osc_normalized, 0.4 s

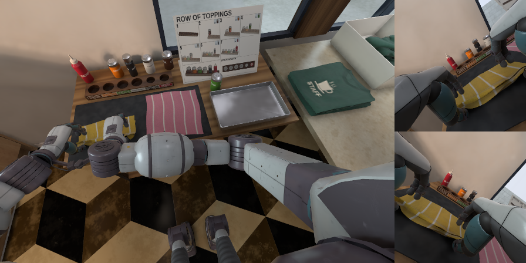R 542 234 798, 31 -1 -95, 95 -1 31, 40, tips 21 28 153, 33 88 154, 9 89 154. L 545 415 795, 31 0 -95, -95 0 -31, 40, tips 22 -27 153, 33 -87 155, 9 -89 155. Base. Camera 177 -13 1421, 43 -10 -90, -21 -98 0

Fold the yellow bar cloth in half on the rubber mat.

[-0.001, -0.001, 0.046, -0.005, 0.008, 0.000, 0.30, 0.000, 0.000, 0.000, 0.000, 0.000, 0.000, 0.000, 0.000, 0.000, -0.002, -0.001, 0.047, -0.003, 0.015, 0.000, 0.29, 0.000, 0.000, 0.000, 0.000, 0.000, 0.000, 0.000, 0.000, 0.000, 0.000, 0.000, 0.000]
